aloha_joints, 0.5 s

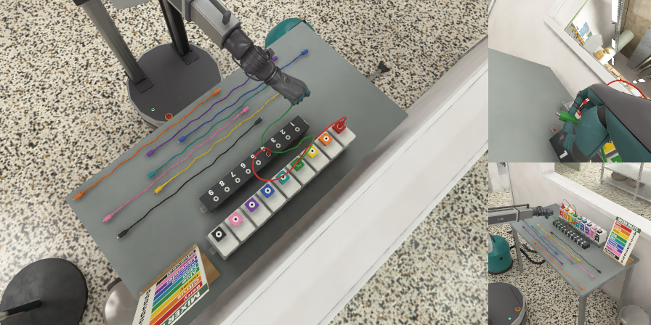R joints -10 76 114 39 -28 -51, 755 199 102, 29 14 -95, 79 52 32, 0, tips 18 36 104, 21 59 104, 7 33 70, -8 28 64, -17 31 57. Torso joints 662. Base. Camera 1008 -258 948, -20 18 -96, 61 79 2
[-0.174, 1.324, 0.114, 0.689, -0.483, -0.891, 0.00, 0.018, 0.036, 0.104, 0.021, 0.059, 0.104, 0.007, 0.033, 0.070, -0.008, 0.028, 0.064, -0.017, 0.031, 0.057, 0.662, 0.000, 0.000, 0.000]

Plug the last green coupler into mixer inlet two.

[-0.087, 1.334, 0.117, 0.906, -0.522, -1.787, 0.00, 0.020, 0.050, 0.095, 0.022, 0.044, 0.094, 0.007, 0.033, 0.070, -0.008, 0.028, 0.063, -0.016, 0.031, 0.058, 0.662, 0.000, 0.000, 0.000]
